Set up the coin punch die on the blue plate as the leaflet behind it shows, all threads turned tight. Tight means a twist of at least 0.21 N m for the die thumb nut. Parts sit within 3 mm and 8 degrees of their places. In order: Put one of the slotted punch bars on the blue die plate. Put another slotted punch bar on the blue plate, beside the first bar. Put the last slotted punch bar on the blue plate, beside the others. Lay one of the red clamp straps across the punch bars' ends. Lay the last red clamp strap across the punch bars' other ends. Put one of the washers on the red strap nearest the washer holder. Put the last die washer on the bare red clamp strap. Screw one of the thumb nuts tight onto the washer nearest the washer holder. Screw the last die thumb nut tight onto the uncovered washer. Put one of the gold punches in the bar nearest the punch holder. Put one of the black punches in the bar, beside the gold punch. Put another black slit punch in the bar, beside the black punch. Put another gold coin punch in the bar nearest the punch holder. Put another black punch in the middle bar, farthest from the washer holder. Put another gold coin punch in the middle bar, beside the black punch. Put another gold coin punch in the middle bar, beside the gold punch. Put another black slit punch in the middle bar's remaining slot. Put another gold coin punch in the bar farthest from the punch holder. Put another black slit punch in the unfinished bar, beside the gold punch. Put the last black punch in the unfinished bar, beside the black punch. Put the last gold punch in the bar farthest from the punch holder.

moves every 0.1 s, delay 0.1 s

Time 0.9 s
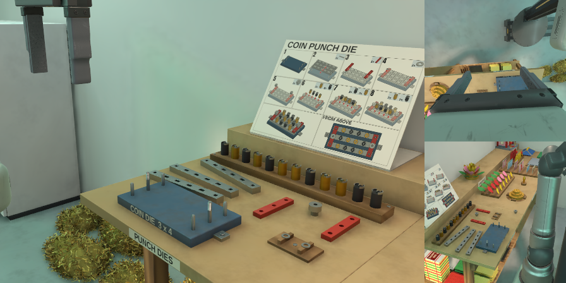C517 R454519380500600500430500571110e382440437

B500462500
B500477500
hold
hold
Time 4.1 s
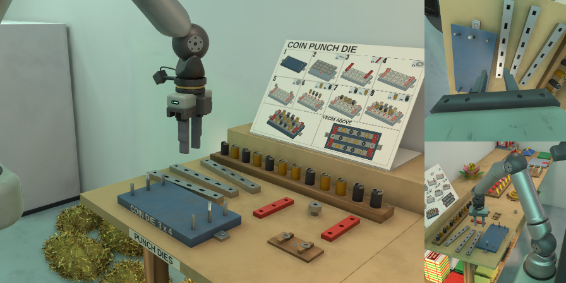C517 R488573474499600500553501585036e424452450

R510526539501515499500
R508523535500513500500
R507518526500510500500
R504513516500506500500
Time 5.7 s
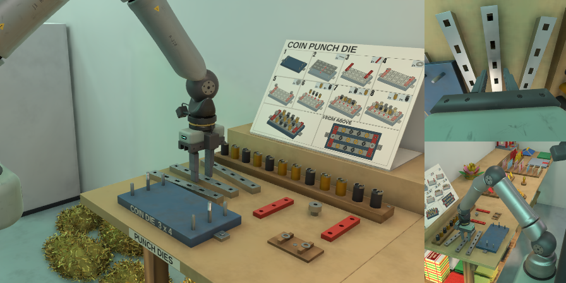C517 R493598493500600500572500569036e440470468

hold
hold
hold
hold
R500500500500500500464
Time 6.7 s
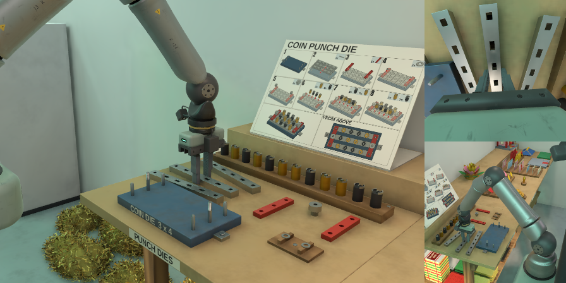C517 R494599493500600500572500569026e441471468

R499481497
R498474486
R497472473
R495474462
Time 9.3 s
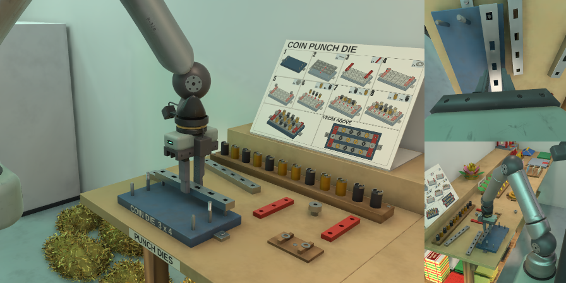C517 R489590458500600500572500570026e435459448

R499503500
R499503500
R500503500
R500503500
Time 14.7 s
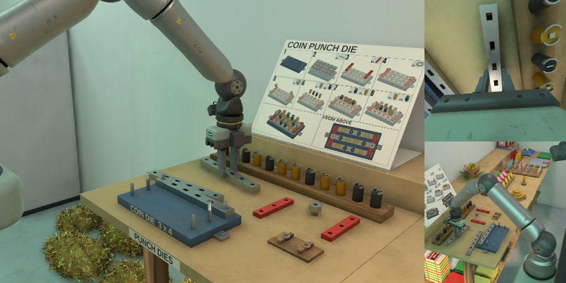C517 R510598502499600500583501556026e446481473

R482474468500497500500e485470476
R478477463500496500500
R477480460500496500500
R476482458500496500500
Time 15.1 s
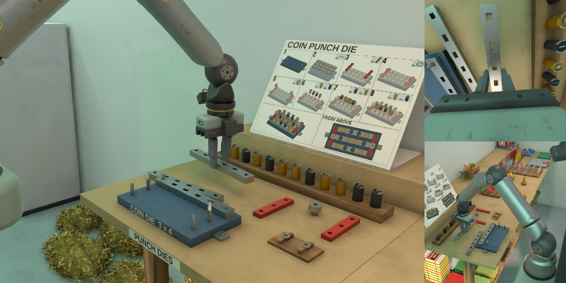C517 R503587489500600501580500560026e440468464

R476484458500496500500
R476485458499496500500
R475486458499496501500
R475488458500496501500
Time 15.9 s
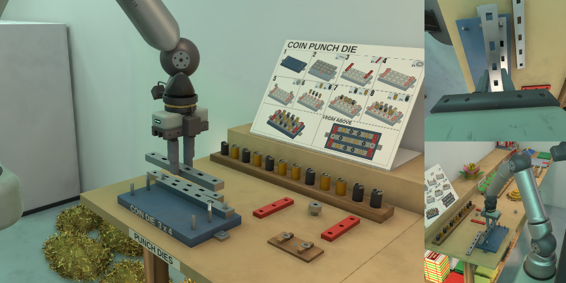C517 R483578453500600500572499569026e424451444

R499510498
hold
hold
hold
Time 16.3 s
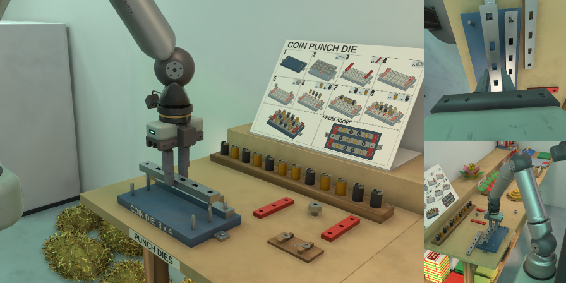C517 R482582450500600500572500570026e426452443

R500498500
R500499500
R499500500
R499501500
R500502500
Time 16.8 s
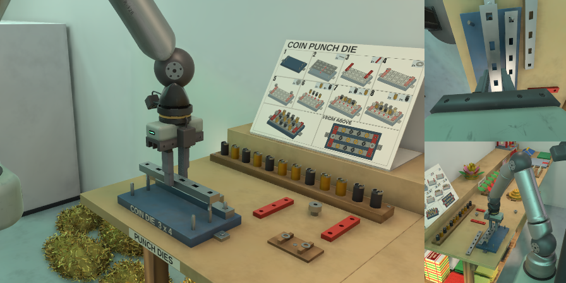C517 R481582450500600500572500570026e426452444

R500503500
R500503500
R500503500
R500503500
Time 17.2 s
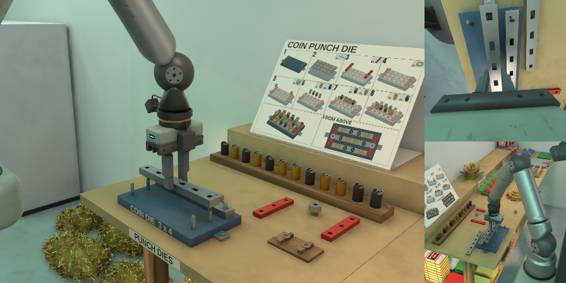C517 R482584450500600500572499570026e427453444

R500503500
R500503500
R500504500
R500504500
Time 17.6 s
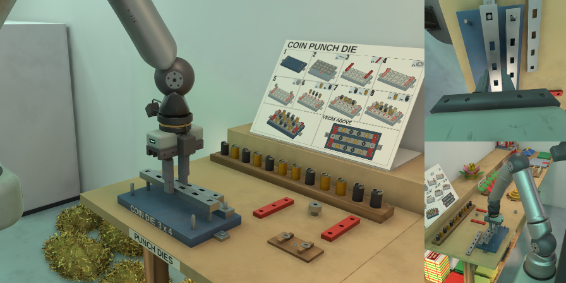C517 R482587451500600500572500570026e429454444

R500502500
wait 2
R499498500
R499500500
R500503500
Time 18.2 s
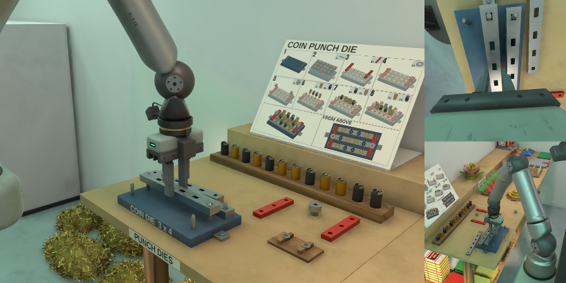C517 R482588451500600500572500570026e430455444

R500504500
R500503500
R500503500
R500504500
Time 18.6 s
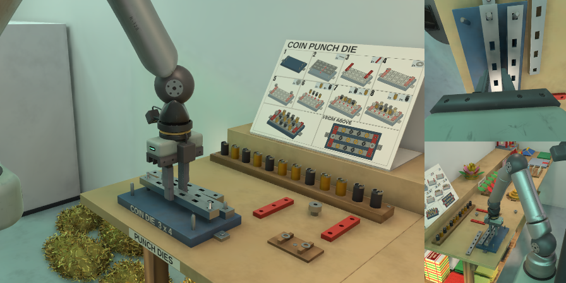C517 R481590451500600500572500570026e432456445

R500504500
R500503500
R500503500
R500503500
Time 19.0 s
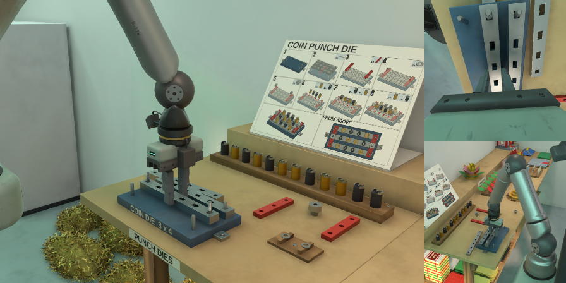C517 R482593451500600500572500570026e434457445

hold
hold
R500502500500500500510
R500502500500500500506
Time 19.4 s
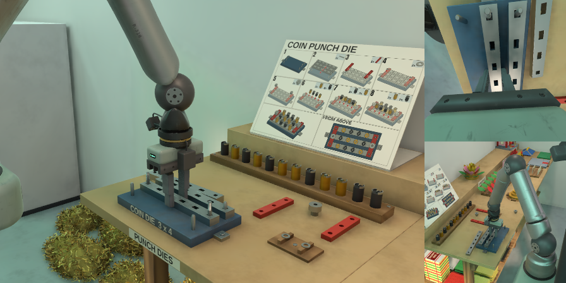C517 R482594451500600500572500570026e435458445

hold
hold
hold
hold
R499488500e492493496
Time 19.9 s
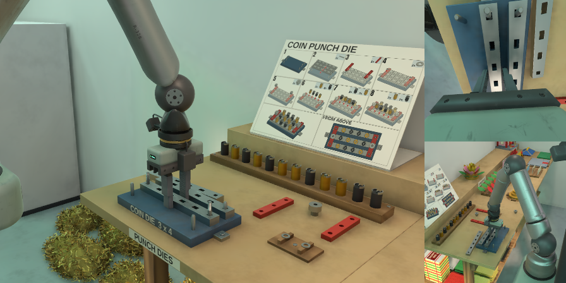C517 R482595451500600500572500570032e435458445

R500477501e485488495
R503474505
R507479512500498500500
R514488524500497501500
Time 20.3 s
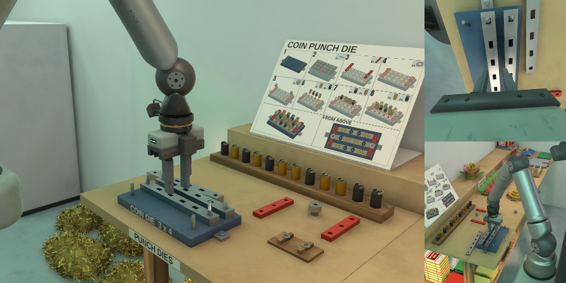C517 R482587451500600500572499569032e430454444

R521499535500496501500
R523508539500495500500
R520511535500495499500
R515512525
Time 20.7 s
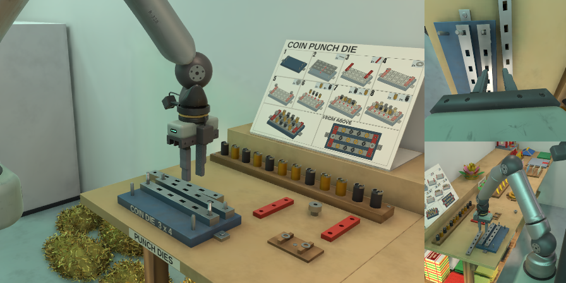C517 R490585465500600500568500574032e433458450

R510511515500499500500
R504506506500499500500
R501502502
R500500500
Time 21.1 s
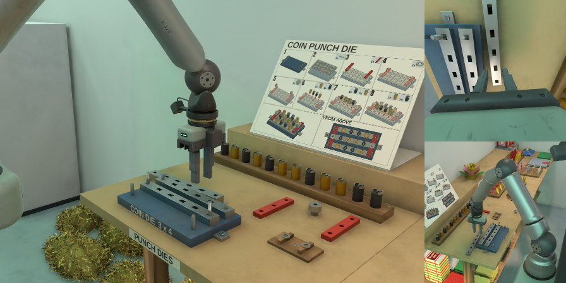C517 R494590473500600500565500576032e438462455

hold
R500501500
R500507500
R501515500
R500518500
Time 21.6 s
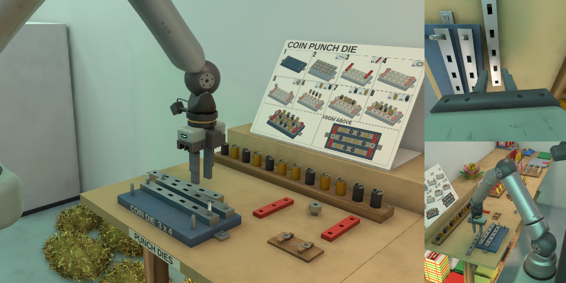C517 R494590473500600500565500576032e438463455

R500517500
R500513500
R500509501
R497504506
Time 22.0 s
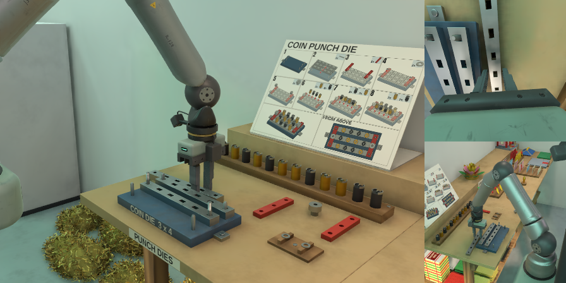C517 R494598473500600500565500576032e442467457

R494501511
R489500513
R486500514
R485500514
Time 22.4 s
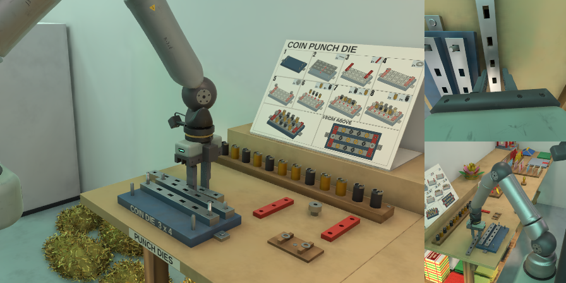C517 R492599476500600500565500576032e441467459

R486499513
R487499512
R489500510
R494500505
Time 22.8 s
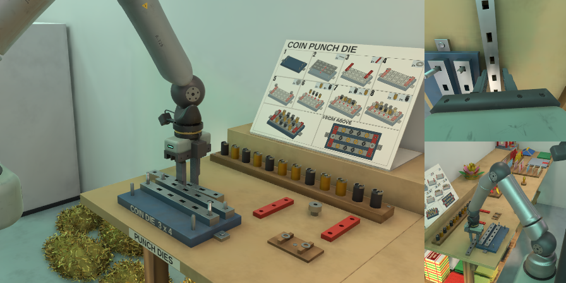C517 R485599482500600500565500576032e438466463

hold
R500500500
hold
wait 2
R500500500500500500468
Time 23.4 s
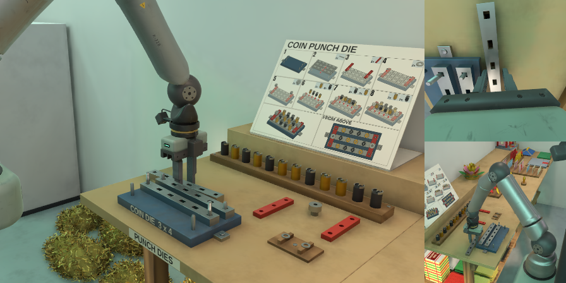C517 R484599483500600500565500576032e437465464

hold
R500500500
hold
R500495500
R500484500
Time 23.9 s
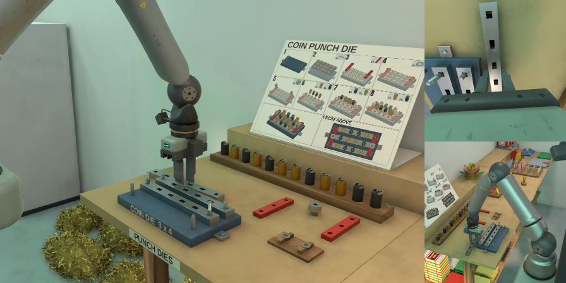C517 R484599483500600500565500576026e437465464

R499473495
R497464485500501500500e481479481
R494465474500502500500
R492470464500503500500
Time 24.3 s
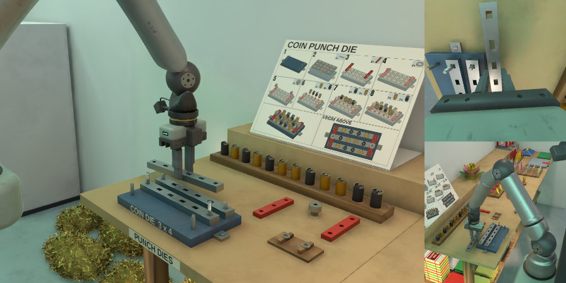C517 R483589481500600500565500576026e432459459

R490477458500503500500
R489482455500503500500
R488488455500503500500
R489493454500503500500
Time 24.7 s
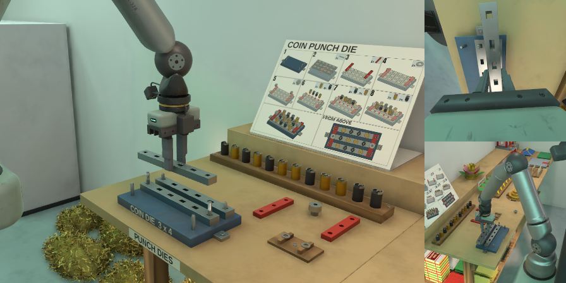C517 R479579463500600500569500573026e423451448

R490500458500503500500
R492509467
R495514480500501500500
R498515491
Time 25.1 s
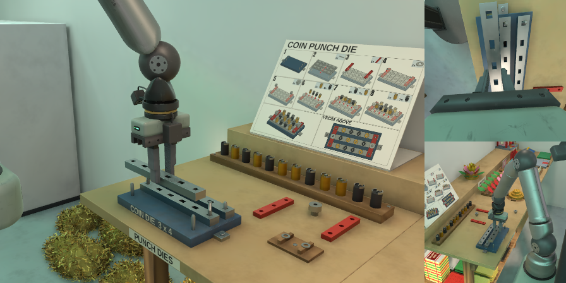C517 R475580445500600500571499570026e421449441

R499510498
R500504500
hold
hold
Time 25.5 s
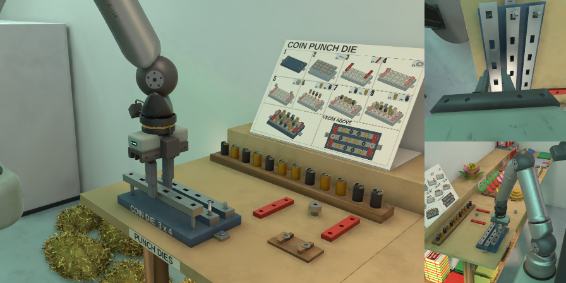C517 R474585443500600500572499570026e425451440

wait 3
R500499501
R500501501500501501500
R500502500
R500503500500500500500
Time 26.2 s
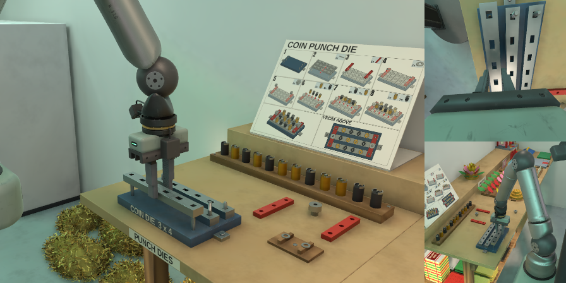C517 R474586443500600500572500569026e425451441

R499503500
R499503500
R500503500
R500503500
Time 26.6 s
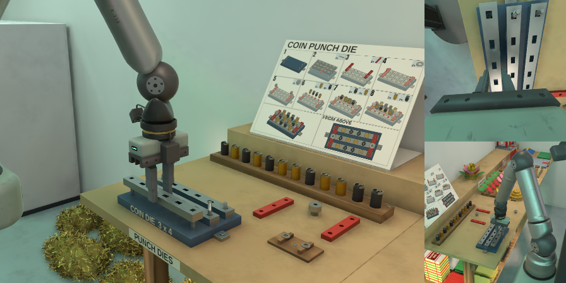C517 R474588443500600500572500569026e427452441

R500504500
R500504500
R500503500
R500503500
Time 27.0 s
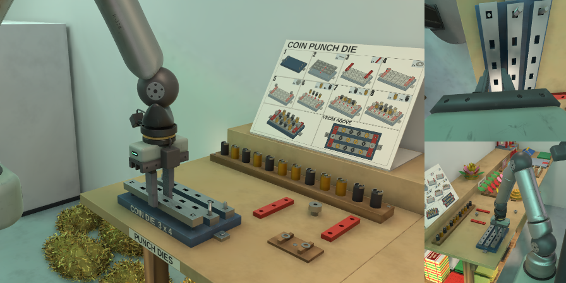C517 R474590443500600500572500569026e429454441

R500503500
R500503500
R500503500
R500503500
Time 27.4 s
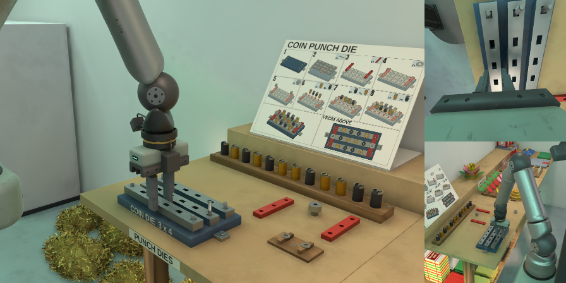C517 R474593443500600500572500569026e431455441

hold
hold
R500501499500500500510
R500501499500500500506
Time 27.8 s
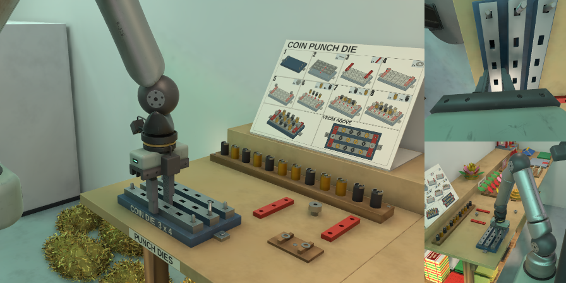C517 R474594443500600500572500569026e432455441

hold
hold
hold
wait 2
R500487500
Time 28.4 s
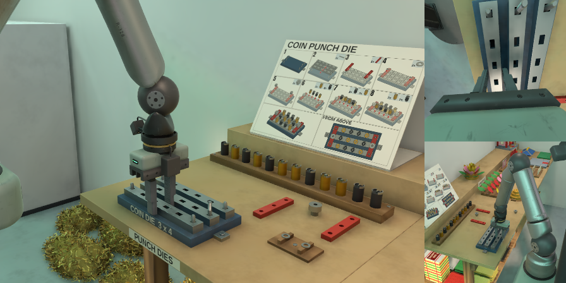C517 R474594443500600500572500569032e432456441

R501476501500499500500
R510475503500492500500
R523481506500483500500
R540489509500471500500
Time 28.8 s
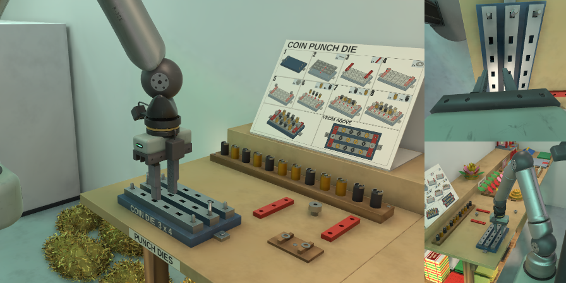C517 R478585444500600500566500575032e427452441

R553496511500460500500
R560502513500456500500e535525489
R561504513500455500500
R561505513500455499500
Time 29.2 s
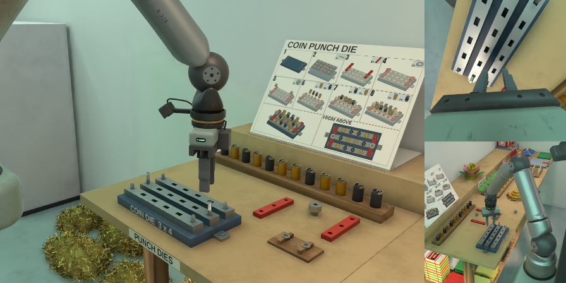C517 R501584449499600500512500599032e437459438

R559507514500456499500
R554508512500459499500
R548510510500464500500
R535510508500474500500
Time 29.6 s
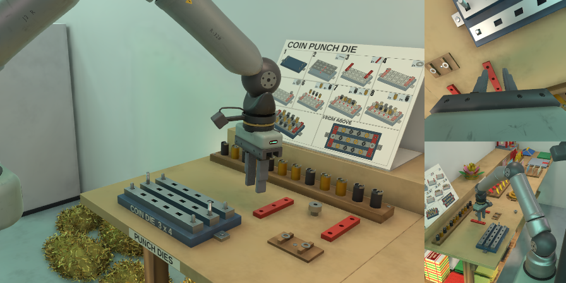C517 R526587455499600500450500587032e453475435

R522508505500484499500
R510504503500492499500
hold
hold
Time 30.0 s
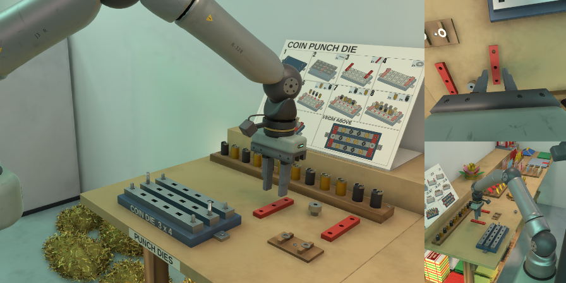C517 R534590457499600500432500574032e460485435

R500500500
R500501500
R500508500
R500515500
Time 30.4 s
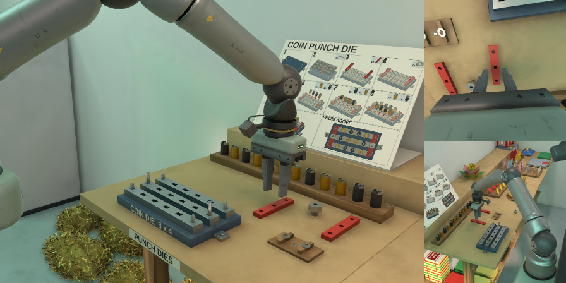C517 R534590457500600500432500574032e460485435

R500518500
R500516500
R500513500
R501509500
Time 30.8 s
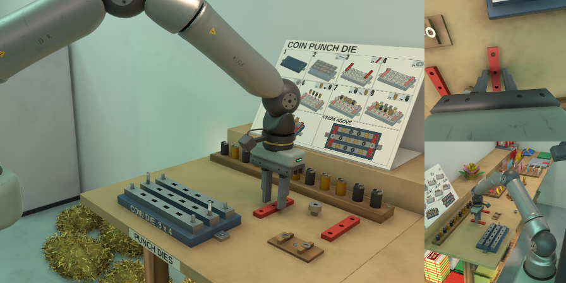C517 R534597457500600500433500574032e462488435

R500504500
hold
hold
hold
R500500500501500500468
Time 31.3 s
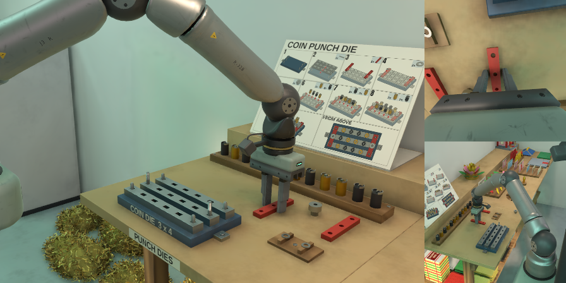C517 R534599457500600500433500574032e463490435

hold
hold
hold
R500499500
R499490500
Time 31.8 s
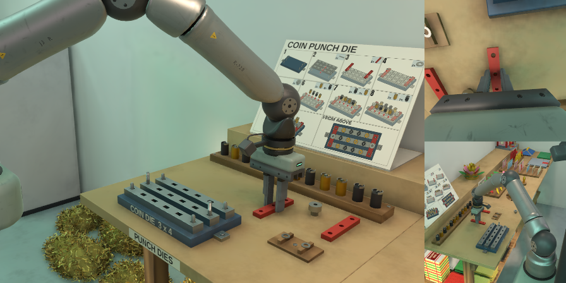C517 R534599457500600500433499574021e463490435

R496481501
R484477503
R471478506
R460480507499499500500
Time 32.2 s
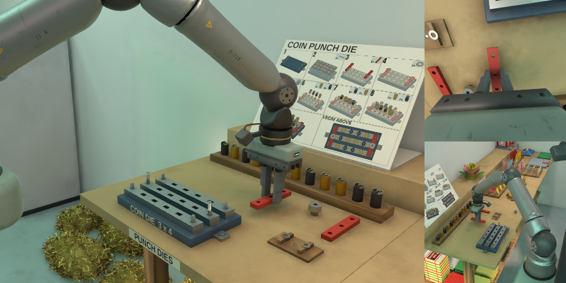C517 R532594457500600501433499574021e459484435

R454483508
R452485509500499500500e472467499
R452486509
R452488509
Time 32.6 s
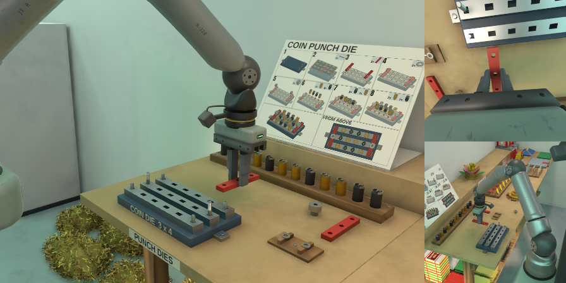C517 R514586460500600500432500573021e447468435

R451489510
R451490509500499501500
R451490509
R451492509
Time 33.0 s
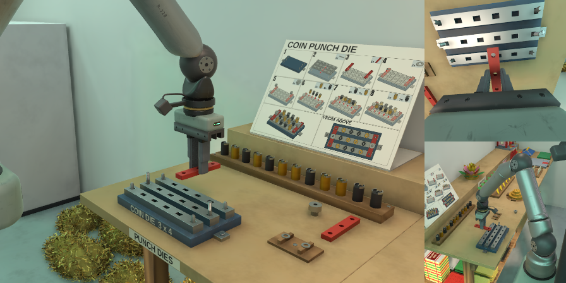C517 R490581464501600500431500572021e434456437

R451493509
R457497508
R465502507
R480508504
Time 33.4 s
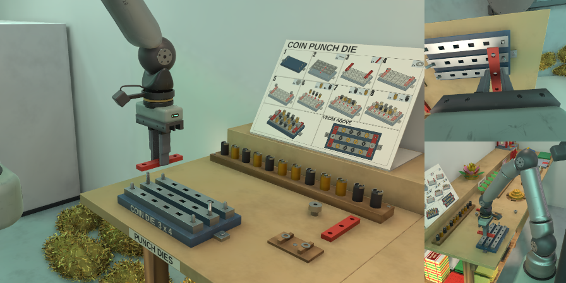C517 R471578467500600500431500572021e421449439

R493512501
R499509500
hold
R500500500
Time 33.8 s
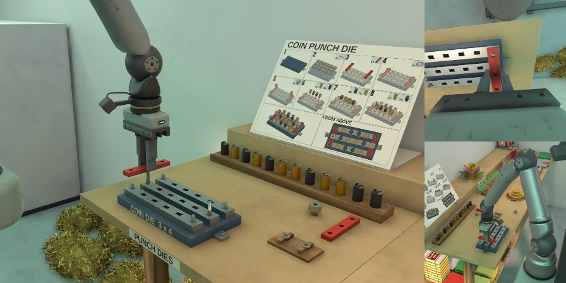C517 R464582469500600500431500572021e421449440

hold
R500500500500499500500
R500500500
R500501500
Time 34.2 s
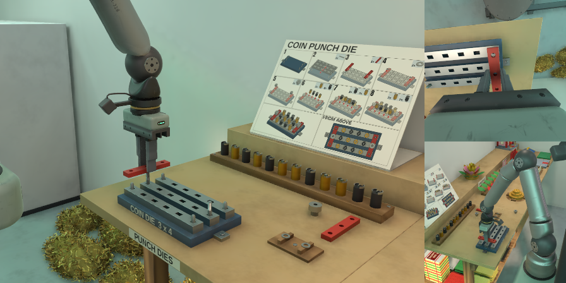C517 R464582469500600500430500572021e421449440

R501503500
R500504499
R500505500
R500505500
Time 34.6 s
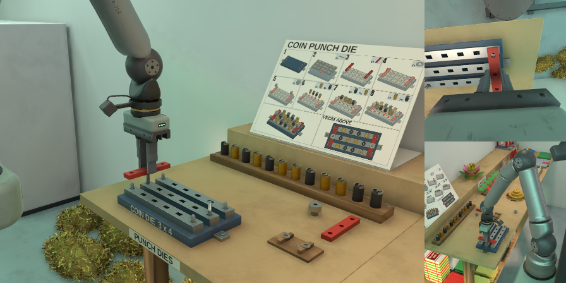C517 R464584469500600500430500572021e422450441

R500505500
R500504500
R500504500
R500504500
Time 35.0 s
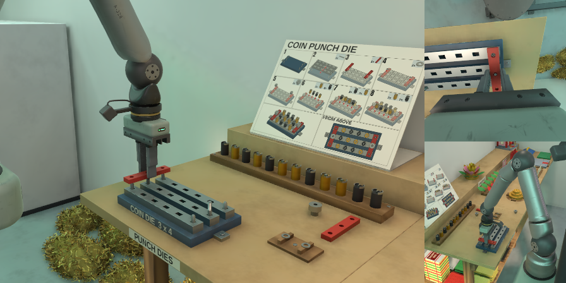C517 R464586469500600500430500572021e424451441

R500504500
R500505500
R500505500
R500504500
